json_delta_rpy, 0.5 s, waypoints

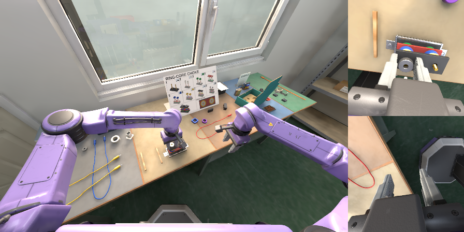R 413 -268 884, 0 0 -100, -98 -18 0, 51. L 441 12 833, 0 0 -100, 40 -92 0, 33. Base. Head 0 47. Camera 130 0 1394, 68 0 -73, 0 -100 0

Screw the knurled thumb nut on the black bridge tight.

{"right": {"position": {"x": 0.0, "y": 0.1, "z": 0.0}}, "left": {"position": {"x": -0.5, "y": -0.2, "z": -0.2}, "rotation": {"roll": 0.0, "pitch": 0.0, "yaw": -59.2}, "grip": 0.00}, "head": {"pan": 0.1, "tilt": 0.0}}
